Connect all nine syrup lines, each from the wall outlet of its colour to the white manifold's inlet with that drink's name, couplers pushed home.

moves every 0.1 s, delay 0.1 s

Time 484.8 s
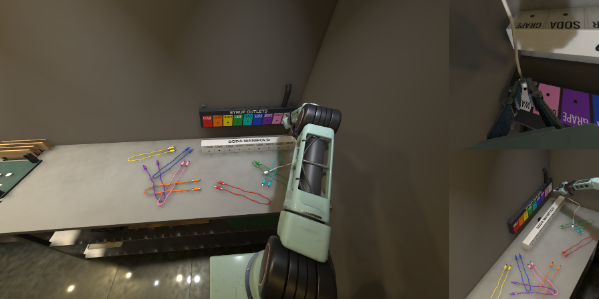C544 R609643461527563573412547492014e564559336 E496544

R502498513
R501499510
R499500510
R498500511501500500500
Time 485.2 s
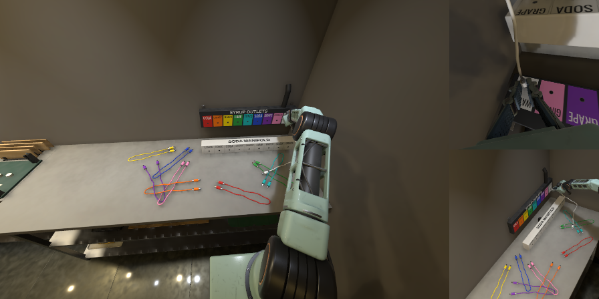C544 R610643466526563573412547491014e566565338 E496544

hold
R499499504
hold
hold
R499498508502499500500
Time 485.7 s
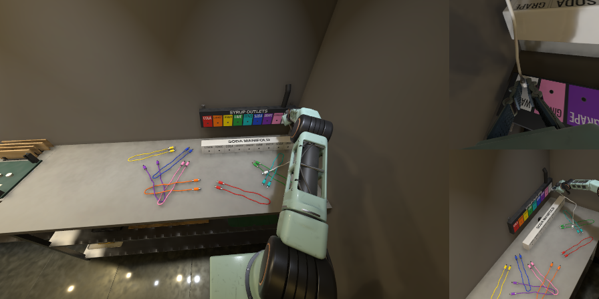C544 R610643467527563573412547492014e565567338 E496544

R499497512502498500500
R498497514503498500500
R498496517
R497496518504498499500
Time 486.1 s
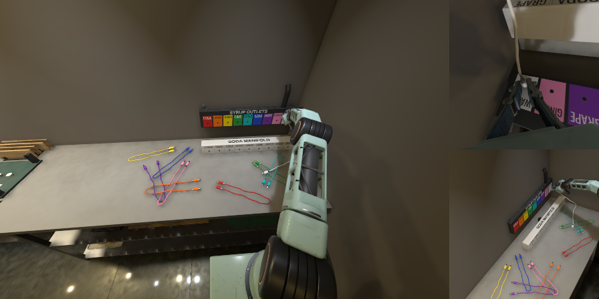C544 R610643470525563573412546491014e566572340 E496544

R497496518505498499500
hold
hold
hold
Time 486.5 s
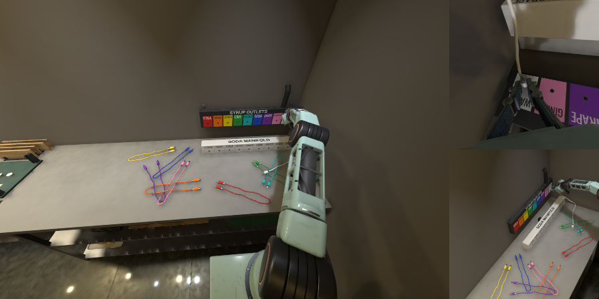C544 R610643471525564573412546491014e566573341 E496544

R498497515
R498499513504498499500
R498499508502499499500
R498500503501500499500
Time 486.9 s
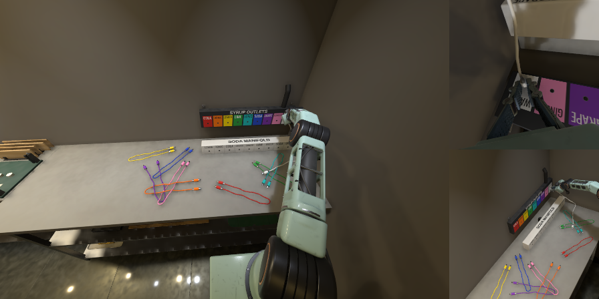C544 R610643470526563573412546491014e566571340 E496544

R499500500500500500500
R499500498500500500500
hold
R499500498499500500500
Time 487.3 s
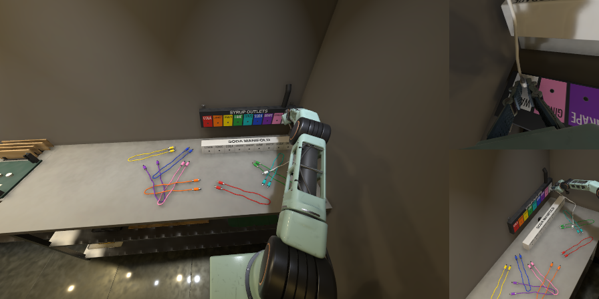C544 R610643469526563573412547491014e565569339 E496544

hold
hold
hold
R500500498500500500515
hold
